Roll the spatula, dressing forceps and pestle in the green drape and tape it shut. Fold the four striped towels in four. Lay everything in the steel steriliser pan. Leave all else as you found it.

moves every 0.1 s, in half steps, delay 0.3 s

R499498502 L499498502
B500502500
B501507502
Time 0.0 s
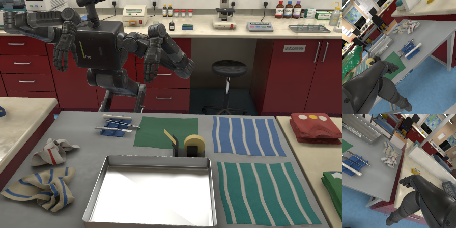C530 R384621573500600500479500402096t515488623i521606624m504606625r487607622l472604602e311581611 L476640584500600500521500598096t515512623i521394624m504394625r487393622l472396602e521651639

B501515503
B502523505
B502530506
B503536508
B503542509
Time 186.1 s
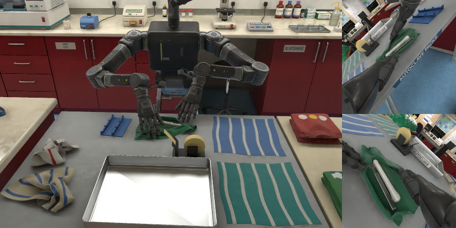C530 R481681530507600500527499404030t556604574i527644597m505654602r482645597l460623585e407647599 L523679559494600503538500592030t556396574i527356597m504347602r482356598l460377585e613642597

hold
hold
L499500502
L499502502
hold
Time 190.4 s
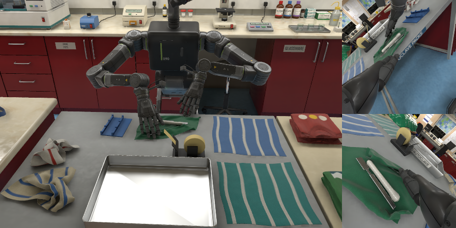C530 R481681530507600500527499404030t556604574i527644597m504653602r482645597l460623585e407647599 L526681577493600501539502592030t556396574i527356597m504346601r482356598l460377585e618645603

hold
R499502502
R499496502
R499486502m500496505 L501498503
R501476503504498500500m500496505 L501494503
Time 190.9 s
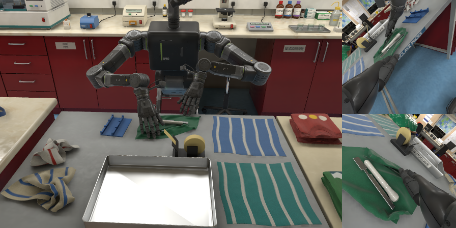C530 R481681530507600501527499404029t556604574i527644597m504653602r482645597l460623585e407647599 L526681577493600501539502592030t556396574i527356597m504347602r482356598l460377585e618645603

R502468504504496500500m500498503 L502490501504500498500
R504464505502492501500m500502498 L503488499
R506470506502490501500m500504496 L503488499504502498500m499503503
R511476509500486500500m500504496 L503490499m499501501
R516482509500484500500 L504492498m500499499
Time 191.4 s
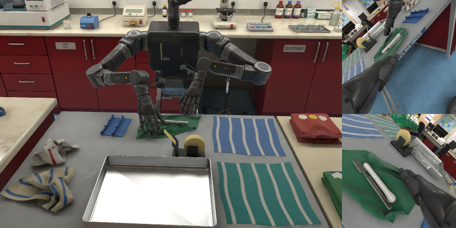C530 R481676530506600503529501404028t556604574i527644597m504649606r482645597l460623585e408644598 L526680577494600503539500592028t556396574i527356597m505350605r482356598l460377585e618644603

R522486510500482500500 L506494497500502500500m500497496
R526488511500482500500 L509496496500504500500m501496496
R531488513501482498500 L510498494500504500500
R533490514501482498500 L510498494500504500500
R535492515500482500500 L511498493
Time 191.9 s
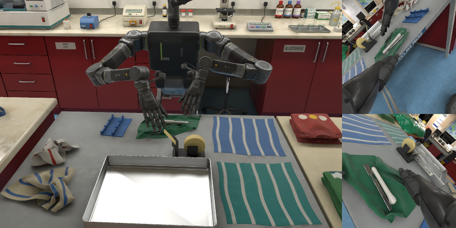C530 R485672532505600504541502409030t556604574i527644597m504654602r482645597l460623585e409643596 L528679577494600504541499591028t556396574i527356597m504349604r482356598l460377585e619643603

R535492515500482500500 L512498491500504500500
R537494516500482500500 L512498491
R537496516500482500500 L513498494500504500500
R540500518500482500500 L509498496
R542502519501484498500e518500489 L507498495500504500500
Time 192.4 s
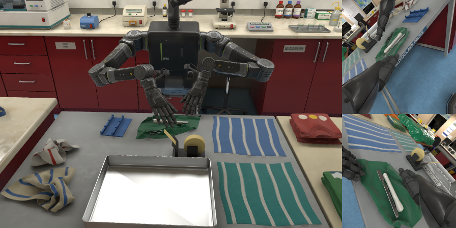C530 R493670535505600505554502416030t556604574i527644597m504654602r482645597l460623585e413642594 L531679574494600505544498590030t556396574i527356597m505347602r482356598l460377585e622641606

R543508522499484497500 L504500498
R541514521498484499500 L501502498
R533520519500486500500 L500504500
R523524513500488500500 L500508500
R509526508 L500510500
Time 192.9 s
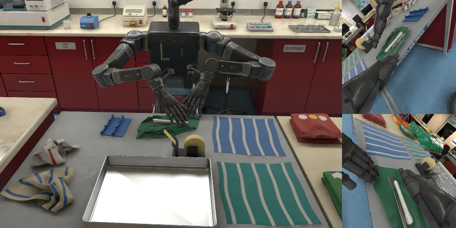C530 R503672539505600506566501425030t556604574i527644597m504654602r482645597l460623585e417643591 L533679573494600505546498589030t556396574i527356597m505347602r482356598l460377585e624640608

R503526506 L499510502
R500524504 L498508503
R499520502 L498506503m499501501
L499504502m499502503
Lm499503503
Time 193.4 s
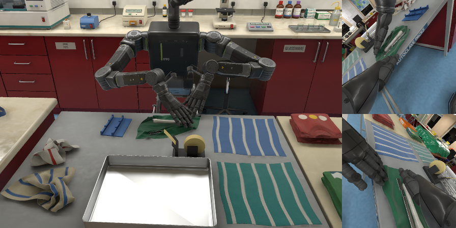C530 R508678542504600506571501429030t556604574i527644597m504654602r482645597l460623585e420646591 L533681573494600504546499589030t556396574i527356597m505345600r482356598l460377585e624641609

Lm500504504
hold
Lm500505505
R498500503
Lm499505506
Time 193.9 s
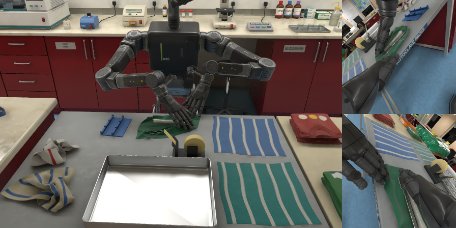C530 R508680542504600506571501429030t556604574i527644597m504654602r482645597l460623585e420647592 L533681572494600503546500589031t556396574i527356597m505345599r482355597l460377585e625641609

R499502502
R499502502 Lm499505507
Lm499506507
Rm500499501
Rm500498501
R499500502m500498502
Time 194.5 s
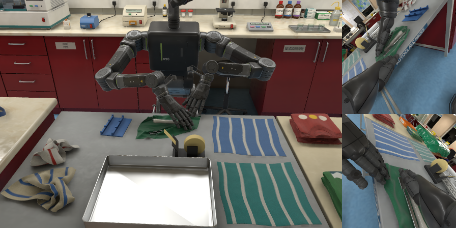C530 R508681542505600506571501429030t556604574i527644597m504655601r482645597l460623585e420648592 L533681572494600503546500589030t556396574i527356597m504346601r482355598l460377585e625641609

Rm500498502 Lm500506507
R499500502
Rm500497503 Lm500507507
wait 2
R497500501m500497504
R499500497
R500500493 Lm499507507
R500502488
R499502486m499497504
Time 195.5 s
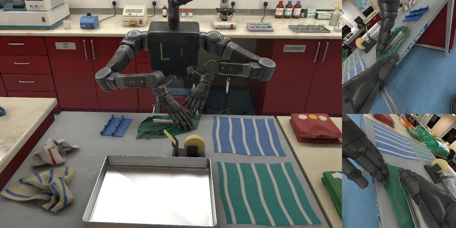C530 R508681542505600505571501429030t556604574i527644597m505654601r482645597l460623585e420648592 L533681572493600503546501589030t556396574i527356597m504346601r482355598l460377585e625641609

R499500486
R499500486m499496505 Lm500506507
R500500484m498496505
R500500484m498496505
R498502483 Lm500507507
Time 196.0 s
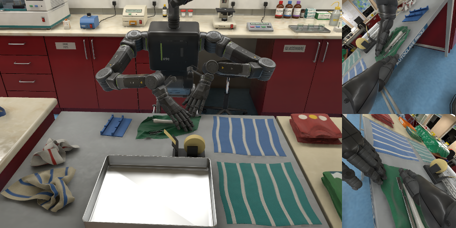C530 R508681539505600505571500429030t556604574i527644597m505655601r482645597l460623585e421648592 L533681572493600503546501589030t556396574i527356597m504347602r482355598l460377585e625641609

R498502483m498496504
R500500484
R499500486m497496504
R499500486m497496504
R497500485
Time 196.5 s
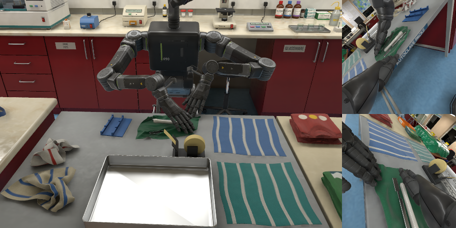C530 R508681535505600505571500430030t556604574i527644597m505654602r482645597l460623585e423647591 L533681572493600502546501589030t556396574i527356597m505347602r482355598l460377585e625641609

R498500483 Lm499506507
R500500484
R500500484m499496504
R499500486
R497502485
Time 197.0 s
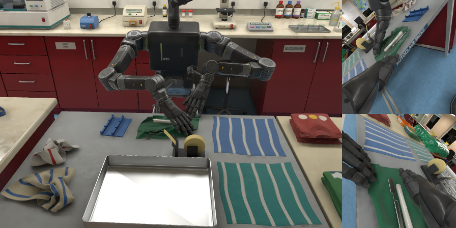C530 R508681531505600505571500430030t556604574i527644597m504653602r482645597l460623585e425647590 L533681572493600502546501589030t556396574i527356597m504347602r482355598l460377585e625641609

R499502486
R500500484
R500500484
R500500484m500497503
R499502486
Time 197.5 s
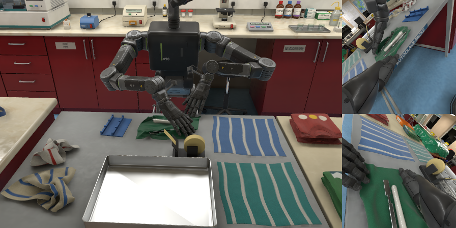C530 R508681527505600505571500429029t556604574i527644597m504653602r482645597l460623585e428646588 L533681572493600502546501589030t556396574i527356597m504347602r482355598l460377585e625641609

R497500485m500498503
R497500485
R500500484
R500500488 Lm500506506
hold
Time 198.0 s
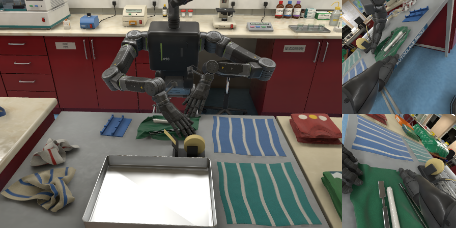C530 R509681523505600505571500430030t556604574i527644597m505653602r482645597l460623585e430645588 L533681572493600502546501589030t556396574i527356597m504347602r482355598l460377585e625641609

hold
hold
R498488503m498496503
R499476506502502501500
R497464510502506501500
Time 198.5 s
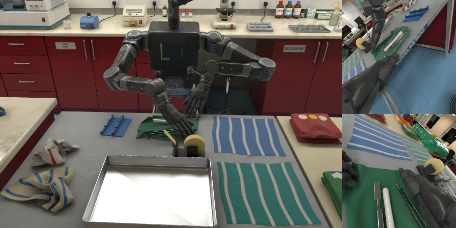C530 R509681521505600505571500430030t556604574i527644597m505654602r482645597l460623585e432644587 L533681572493600502546501589030t556396574i527356597m505347602r482355598l460377585e625641609

R495460516500508500500m501502499
R487460527500512500500
R478468538500516500500m501503498
R467472550500518500500
R457478558500518500500
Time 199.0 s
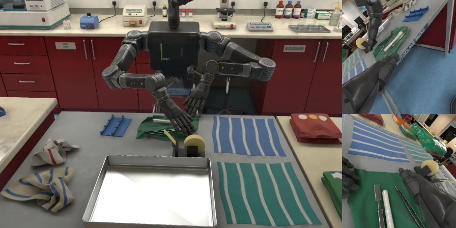C530 R508674524505600506567501426029t556604574i527644597m504652604r482645597l460623585e429642587 L533681572493600502546501589030t556396574i527356597m505347602r482355598l460377585e625641609

R450480563502518501500
R446484566502520501500 Lm499506506
R443488567502520501500
R444492569502520501500e438498536
R448494567502518501500
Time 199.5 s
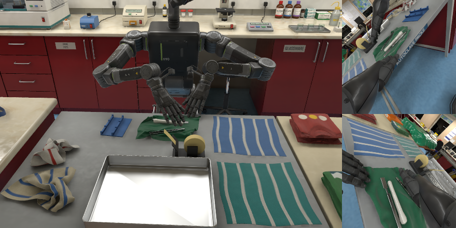C530 R499669536505600505556501417030t556604574i527644597m504654602r482645597l460623585e418642591 L533681572493600502546501589030t556396574i527356597m504347602r482355598l460377585e625641609

R454498564500518500500
R456504560500520500500
R457508563502520501500
R458510561502520501500
R458514561502518501500 Lm500506507
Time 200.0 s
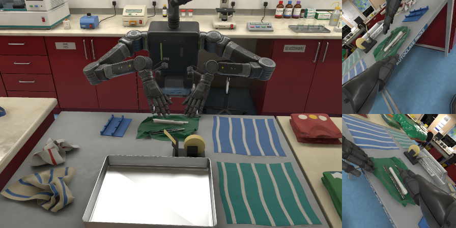C530 R486667552506600503541500409030t556604574i527644597m504654602r482645597l460623585e404643599 L533681572493600503546501589030t556396574i527356597m504347602r482355598l460377585e625641609

R462514554502516501500
R469514547502514501500
R477512535502512501500
R485510526500508500500
R491504516
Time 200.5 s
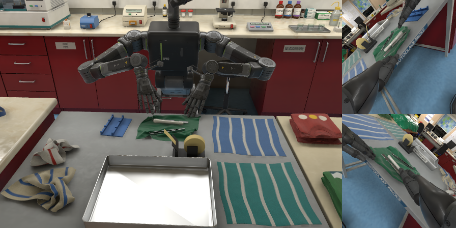C530 R476671566506600503526501403030t556604574i527644597m504654602r482645597l460623585e394645609 L533681572493600502546501589030t556396574i527356597m504347602r482355598l460377585e625641610

hold
hold
hold
Lm500506506
hold
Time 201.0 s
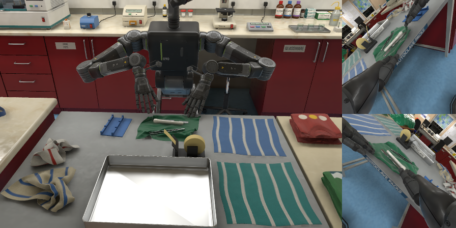C530 R473672570507600502521501402030t556604574i527644597m504654602r482645597l460623585e391646613 L533681572493600502546501589030t556396574i527356597m504347602r482355598l460377585e625641610

R500500500
hold
Lm500505506
hold
R500498500
hold
R500498500500502500500
R500500500 Lm500506506
R500504500500506500500
R500508500500508500500
R503512499497510501500
R502516501497510501500
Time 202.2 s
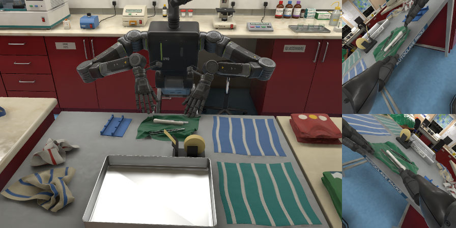C530 R474673570507600503521501402030t556604574i527644597m504654602r482645597l460623585e391646612 L533681572493600502546501589030t556396574i527356597m504346602r482355598l460377585e625641610

R502520501498508499500
R502520501 Lm500506506
R502520501500502500500e499504502
R502516501
R499510502
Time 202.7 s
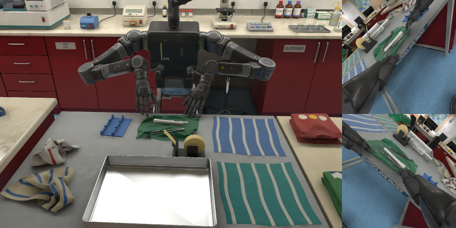C530 R474676569507600501513500401030t556604574i527644597m504654602r482645597l460623585e393648612 L533681572493600502546501589030t556396574i527356597m504346602r482355598l460377585e625641610

hold
R499500502
hold
hold
Lm500506507
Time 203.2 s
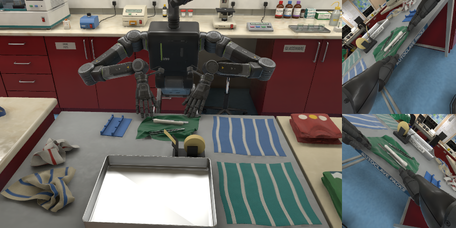C530 R474680569507600501512500401030t556604574i527644597m504654602r482645597l460623585e393649613 L533681572493600503546501589030t556396574i527356597m504347601r482355598l460377585e625641609

R501500503
hold
R501502503
R500502500
R500502500
R499502502m500499500
Rm500499500 Lm500507507
R499502502m500499500
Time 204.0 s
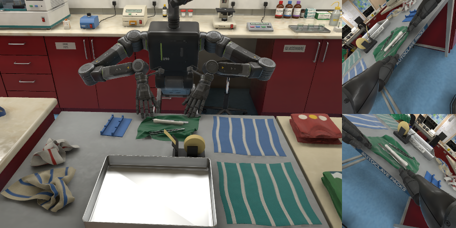C530 R474681569507600501512500401030t556604574i527644597m504654602r482645597l460623585e393650613 L533681572493600502546501589030t556396574i527356597m504346602r482355598l460377585e625641609

hold
hold
Rm500498502
hold
Rm500498503
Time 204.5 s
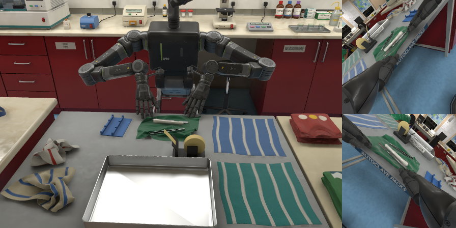C530 R474681569507600500512500401030t556604574i527644597m505654600r482645597l460623585e393650613 L533681572493600502546501589030t556396574i527356597m504347602r482355598l460377585e625641609

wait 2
R500500504m500497503 L501504505
R498500508m500497503
R497502512m500497504 L500502507
R496500514 L501502510
R496500514 L501502510
R496500514m499496505 L501502510m500506506
R496500514m499496505
R495500516m499495505 L501502510
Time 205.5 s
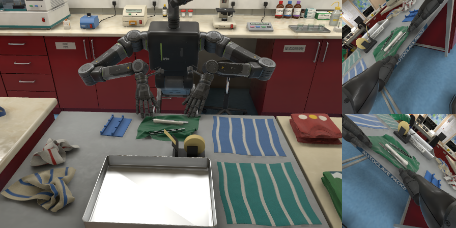C530 R474681571507600500512499401030t556604574i527644597m505655600r482645597l460623585e392650614 L533681573493600503546501589029t556396574i527356597m504347602r482355598l460377585e625641610

R495502516
R497502517 L501502510
R498502515 L499502509m500505505
R498500515m499495505 L501502510
R495500516 Lm500504505
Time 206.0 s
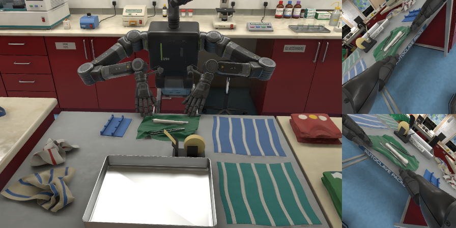C530 R473681574507600500512499401030t556604574i527644597m504654601r482645597l460623585e391650616 L533681574494600503546500589029t556396574i527356597m504347603r482355598l460377585e625641610

R495502516 L502502508
R495502516m500496505 L499500509
R495502516 L499500509
R495502516 L499502509
R496502514 L500502507
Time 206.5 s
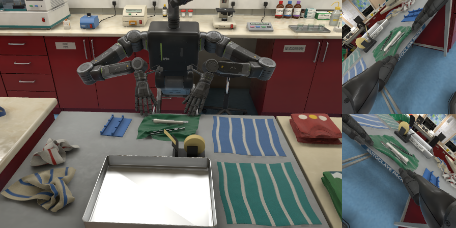C530 R472681577507600500512499401030t556604574i527644597m504653602r482645597l460623585e390650617 L533681575494600503546500589030t556396574i527356597m504347602r482355598l460377585e625641610

R498500515 L500500507
R498500515 L502500508m500504504
R496502514 L501502510
R497502510
hold
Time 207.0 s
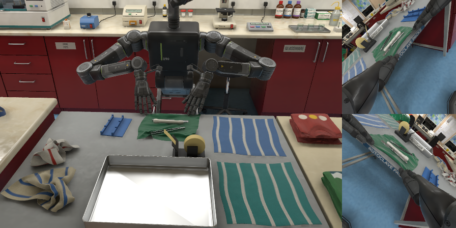C530 R471681580507600500512499401030t556604574i527644597m504654601r482645597l460623585e389650619 L533681577494600503546500589029t556396574i527356597m504347602r482355598l460377585e625641610

L500500504
Rm499495506
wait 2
R499496502 L500496500
R500490500504500500500m499495505 L500490500
R500482496m499495504 L500480500504500498500
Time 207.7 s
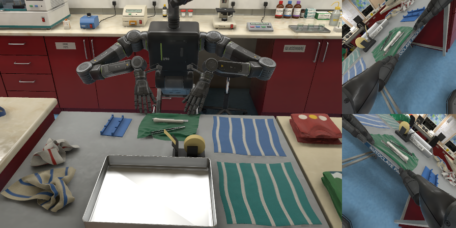C530 R471681582507600500513499401030t556604574i527644597m505654602r482645597l460623585e388650619 L533680578494600504546500589029t556396574i527356597m504347602r482355598l460377585e626641610

R502474492504498500500 L498472499504498498500m499502502
R503462488504498500500m499500500 L498464496m500498498
R504456486504498500500m500504496 L499460495503496499500m500497496
R505454484504498500500m501504496 L499456495504496498500m500497496
R505456484504496500500m501503497 L499456495m500498498
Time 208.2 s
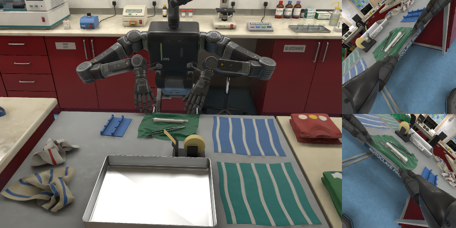C530 R471678581506600502513501401027t556604574i527644597m504648607r482645597l460623585e389649618 L533677578495600505546498589028t556396574i527356597m504351606r482355598l460377585e625640609

R504460486504498500500 L499460495501498498500
R503466490504498500500 L499468497503498499500
R502472492 L498474499503498499500
R500480496502498501500 L498482499
L498490499
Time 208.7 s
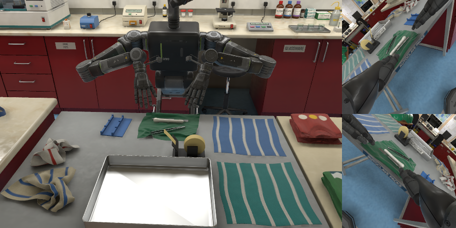C530 R472668577506600506515505401030t556604574i527644597m504653602r482645597l460623585e391644612 L533668576496600507543495590030t556396574i527356597m504346602r482355598l460377585e623636605

hold
R500498500
hold
L501498503
hold
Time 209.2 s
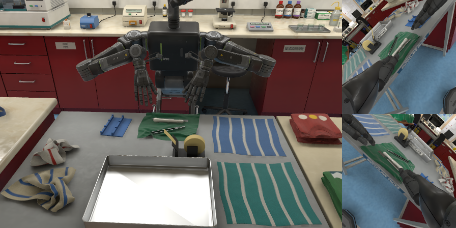C530 R472664576506600508516507402030t556604574i527644597m504653602r482645597l460623585e392642609 L533664575496600509542494590030t556396574i527356597m504347602r482355598l460377585e621634603

R501498503
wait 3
R504494493 L502496497498498499500
R507490483502498501500 L504492493497496498500
R513486473502496504500 L504488486497494498500
R516484463504496505500 L504484481495492497500
R523480456503494506500 L504482477493490496500
R523476451505494507500 L505480475493490496500
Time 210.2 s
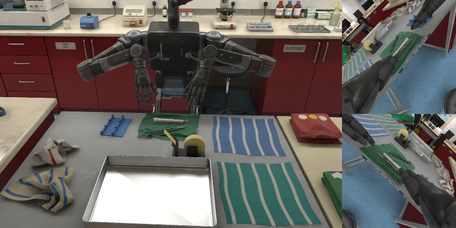C530 R474663573505600509517508402030t556604574i527644597m504653602r482645597l460623585e394641607 L533663574497600507540495591030t556396574i527356597m504347602r482355598l460377585e621633602

R522478453503494506500e534476464 L504482477493490496500
R519480458504494505500 L506482478493490496500
R516484468502496504500 L505486484495492497500
R511486476 L503488488497494498500
R506492490499498502500
